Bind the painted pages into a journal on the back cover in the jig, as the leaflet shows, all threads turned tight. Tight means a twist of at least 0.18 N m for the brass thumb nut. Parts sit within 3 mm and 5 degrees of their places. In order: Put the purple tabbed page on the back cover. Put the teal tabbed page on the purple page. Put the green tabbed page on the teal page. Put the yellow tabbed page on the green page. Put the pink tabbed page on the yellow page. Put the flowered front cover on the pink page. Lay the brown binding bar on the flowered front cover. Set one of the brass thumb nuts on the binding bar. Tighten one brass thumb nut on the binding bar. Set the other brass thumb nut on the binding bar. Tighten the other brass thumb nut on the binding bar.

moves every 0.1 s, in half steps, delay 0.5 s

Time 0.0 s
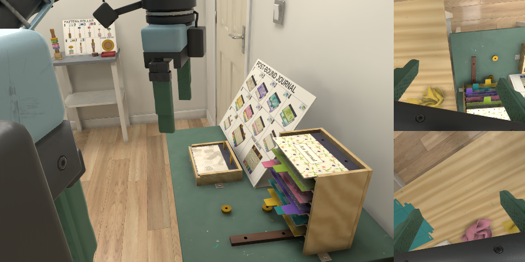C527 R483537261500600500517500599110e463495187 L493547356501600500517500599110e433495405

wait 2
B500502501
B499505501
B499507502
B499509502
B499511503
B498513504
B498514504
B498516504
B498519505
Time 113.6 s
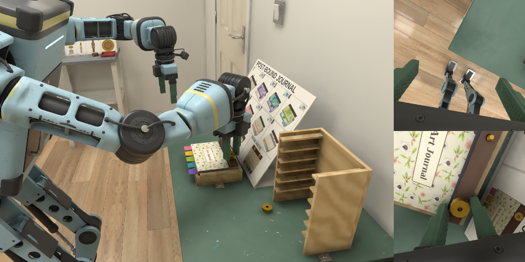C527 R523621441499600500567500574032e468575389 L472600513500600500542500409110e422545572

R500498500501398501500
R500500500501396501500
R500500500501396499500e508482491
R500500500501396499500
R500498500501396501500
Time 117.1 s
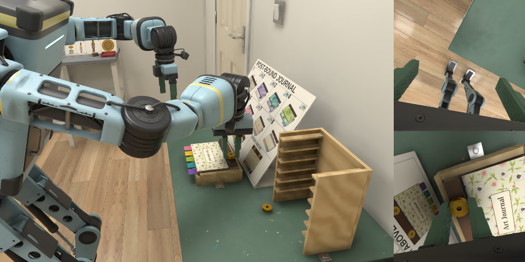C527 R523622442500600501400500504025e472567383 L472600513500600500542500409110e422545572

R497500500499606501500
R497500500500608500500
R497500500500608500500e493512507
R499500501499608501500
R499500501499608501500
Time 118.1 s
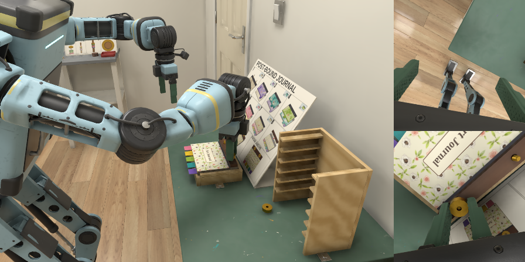C527 R523622441499600501548500588024e468574387 L472600513500600500542500409110e422544572

R499500501500566500500
R500500500
hold
hold
hold
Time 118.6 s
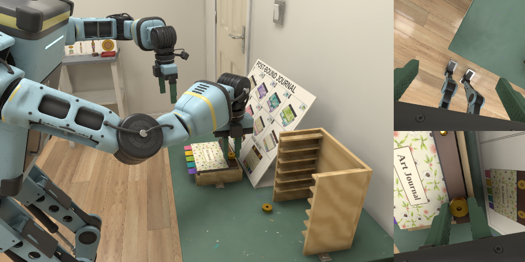C527 R523622441500600500598500518024e466578391 L472600513500600500542500409110e422545572

R500500500500502500515
hold
hold
R500500500
hold
hold
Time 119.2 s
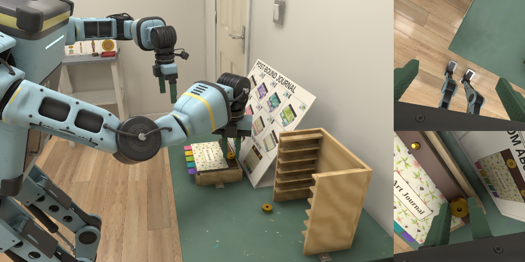C527 R523622442499600501598501480025e465579392 L472600513500600500542500409110e422545572

hold
hold
R500502500
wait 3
R500490500
R501478499500500500504
R500462494497494500500
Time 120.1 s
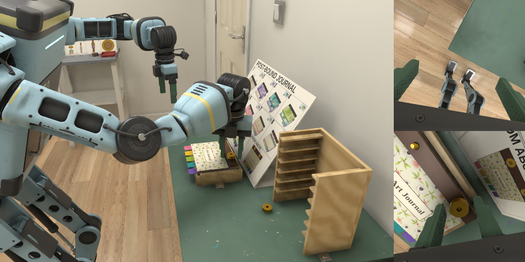C527 R523622441499600501598501479040e465579392 L472600513500600500542500409110e422545572

R498456485494484500500
R494460468492466501500
R490474451486450501500e512492457
R490482443483440498500e513486440
R491486438483436498500e515474425
R499496441483434495500e518462420
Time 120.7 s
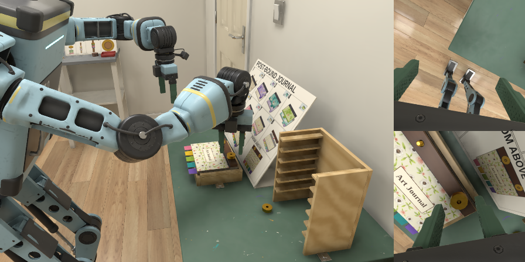C527 R523616441499600499598500483044e465578392 L472600513500600500542500409110e422545572

R508510443484434494500e513466426
R519520445485434492500e503480436
R528526450485434490500e494490444
R531530450487434488500
R531528453489436485500
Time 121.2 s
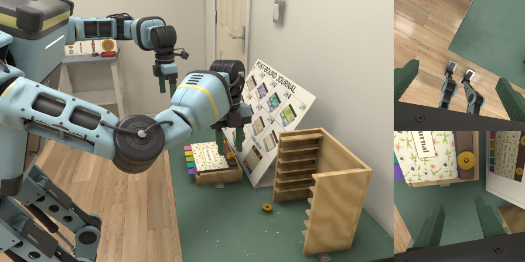C527 R521610427505599486595499533044e469574379 L472600513500600500542500409110e422545572

R530530454492434485500
R530528457493434483500
R530528457495434482500
R527526460498438482500
R521522468499450486500
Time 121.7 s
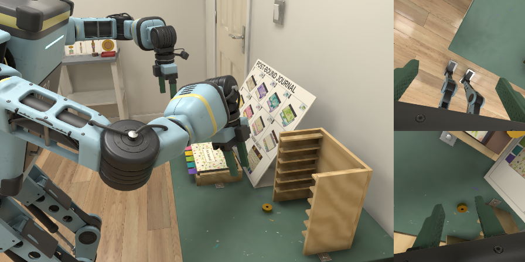C527 R527616413526595482558500582044e469569361 L472600513500600500542500409110e422545572

R516516479501464490500
R509512490501480496500
hold
hold
R500500500
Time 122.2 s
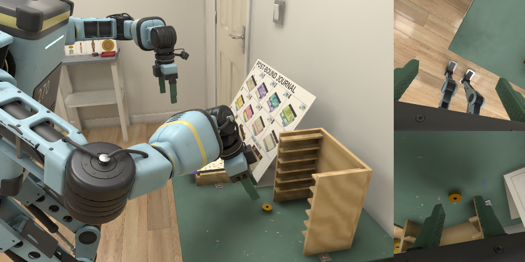C527 R535624401547588499502500600044e462569343 L472600513500600500542500409110e422545572

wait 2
R503506500500508500500
R508512499500516500500
R516522500499522499500
R521530500499526499500
R523534499500522500500
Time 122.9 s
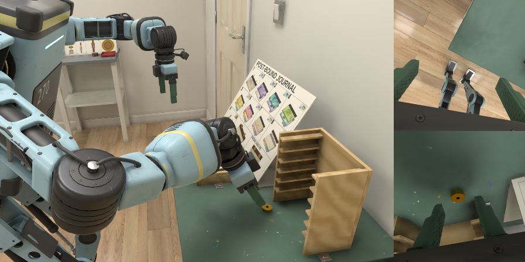C527 R537626399549587505489500599044e459569338 L472600513500600500542500409110e422545572

R518530498500512500500
R513520498
R506510500500500500474
hold
hold
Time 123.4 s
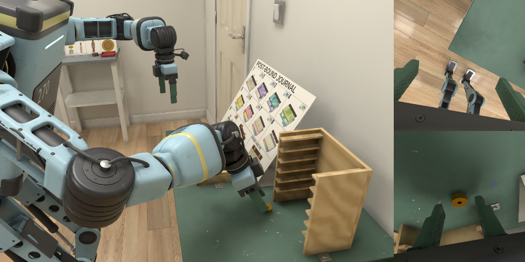C527 R540631399550587496507500600044e461572344 L472600513500600500542500409110e422545572

hold
hold
R492500501
R480500501
R462500504500500500490
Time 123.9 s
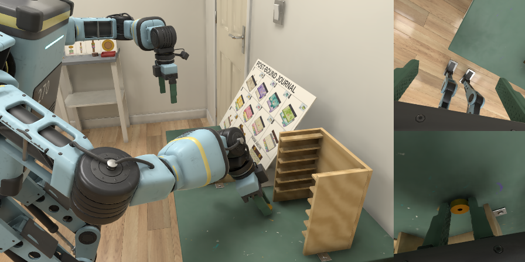C527 R543635399550587495510500600025e461574348 L472600513500600500542500409110e422545572

R451500504
R456500504
R473500503500500500510
R486500504
hold
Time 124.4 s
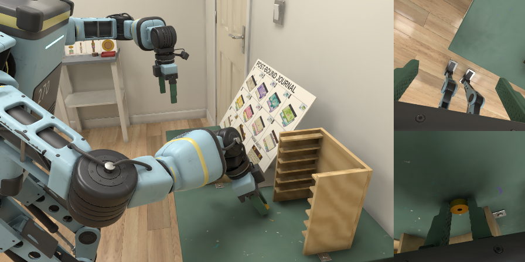C527 R540635399550587495510500599024e461575346 L472600513500600500542500409110e422545572

R500500500
hold
R501502499501500508500
R501502499502500518500
R501504501503502532500e524482521
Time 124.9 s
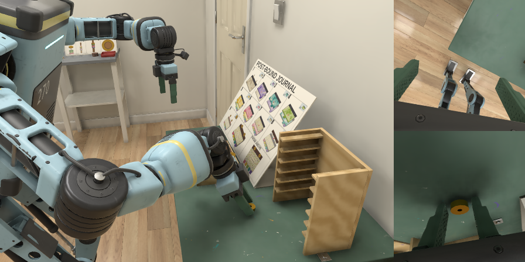C527 R531635400550587495510500600034e457576342 L472600513500600500542500409110e422545572

R500506500504502544500
R501502501504500549500
R500500500504500549500
R499500501504500538500
R499500501503500524483
hold
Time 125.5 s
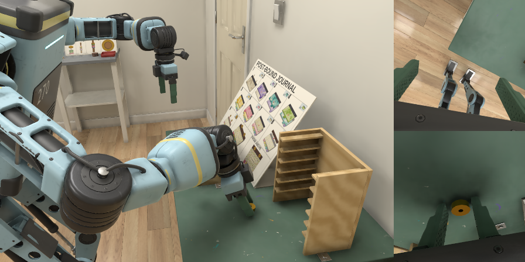C527 R532636400538593496511500599034e460574345 L472600513500600500542500409110e422545572

R500498500500500503500
hold
hold
hold
R500488500500500500490
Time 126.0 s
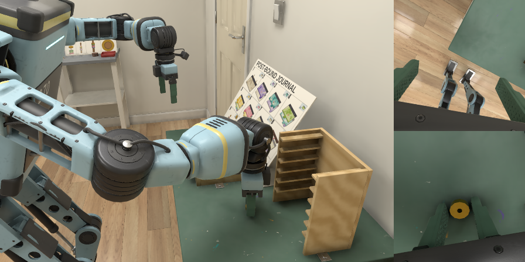C527 R532636400501600500510500599027e467571357 L472600513500600500542500409110e422545572

R500474500
R499452510500498500500
R494438524500492500500
R489436549500480500500
R483442570500464500500e517474526
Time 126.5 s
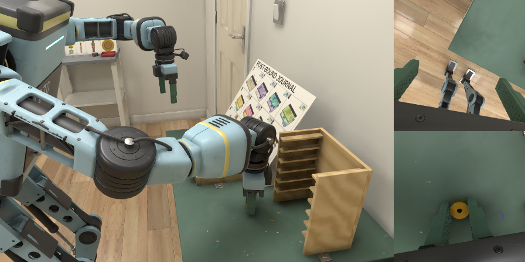C527 R531636400500600500510500599024e468570358 L472600513500600500542500409110e422545572

R479450581500444500500e518472537
R479454583500426500500e518474543
R479466578501412501500
R482478572500406503500
R485488562500406500500
